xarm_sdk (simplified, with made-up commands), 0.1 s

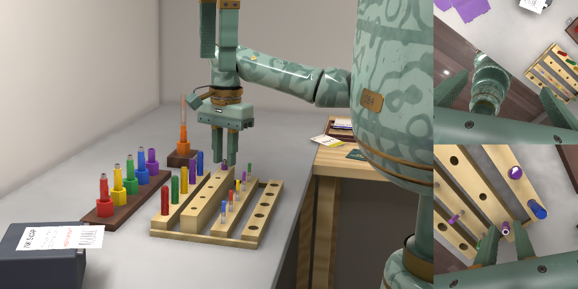R 239 -446 869, 0 0 -100, 66 -75 0, 24. L 346 -42 1139, 0 0 -100, 0 -100 0, 110. Base. Camera 506 709 1238, -20 -94 -28, -98 21 2
right.set_servo_cartesian([239.2, -445.8, 869.2, -180.0, 0.0, 41.2])
right.set_gripper_position(185)
left.set_servo_cartesian([346.0, -42.2, 1138.9, -180.0, 0.0, 0.0])
left.set_gripper_position(850)
base.move(0.0, 0.0, 0.0)

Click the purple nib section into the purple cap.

right.set_servo_cartesian([239.4, -446.0, 869.7, -180.0, 0.0, 41.2])
right.set_gripper_position(47)
left.set_servo_cartesian([345.9, -42.2, 1138.9, -180.0, 0.0, 0.0])
base.move(-0.1, 0.0, 0.0)
